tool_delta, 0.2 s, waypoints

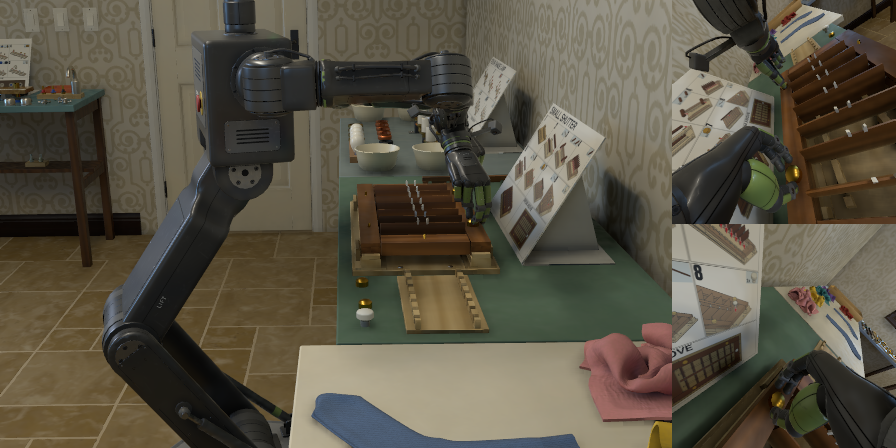R 285 514 1682, 1 100 -2, 28 -2 -96, 24, tips 14 25 124, 24 64 126, 6 63 125, -10 43 56, -22 42 51. L 288 514 1939, 0 100 -1, -28 1 96, 23, tips 15 -26 124, 24 -66 125, 5 -61 125, -10 -43 56, -22 -42 51. Base. Camera 588, -1 30 95, 100 2 0

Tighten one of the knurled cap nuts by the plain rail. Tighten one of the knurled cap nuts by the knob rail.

R499499497500501460504t500498500i500504500m500504500r500499502l500499501 L501502497500500460504t500501500i500498500m500495500r500501502l501501501 B500500500
